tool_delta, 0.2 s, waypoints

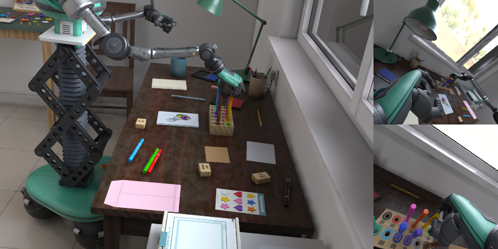R 226 635 1542, 8 99 14, 99 -6 -16, 2, tips 18 34 106, 18 57 108, 6 45 62, -10 42 56, -22 42 51. L -71 506 2081, -6 17 -98, -100 0 6, 14, tips 17 -26 107, 18 -67 108, 6 -44 74, -10 -40 66, -22 -39 59. Base. Camera 780, 3 44 90, 100 -8 0

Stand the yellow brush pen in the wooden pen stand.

R500500500500500500498t500505498i501495497m500500500r499500500l500500500 L500500500500500500499t500500500i500500500m500500500r500500500l500500500 B500500500
